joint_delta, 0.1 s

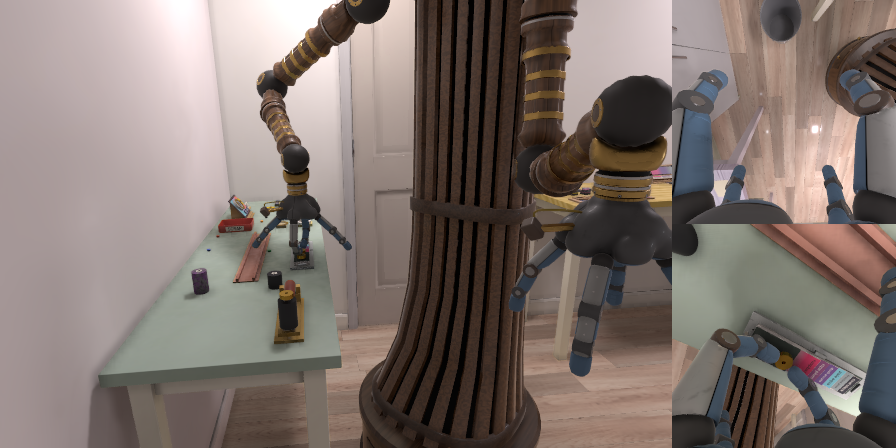R joints -94 -67 33 121 34 -63 -150, 317 -336 34, 0 0 -100, -85 -53 0, 24, tips 0 -22 162, 146 0 157, 0 22 162, -146 0 157. L joints 24 4 6 110 0 -114 61, 492 465 147, 0 0 -100, 0 -100 0, 195, tips 0 110 179, 110 0 179, 0 -110 179, -110 0 179. Torso joints 568. Base. Camera 1095 537 445, -70 -65 -27, -67 74 -4

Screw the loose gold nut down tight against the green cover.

R513508504500499491521501t500500500i500500501m500500500r500500500 B500500500
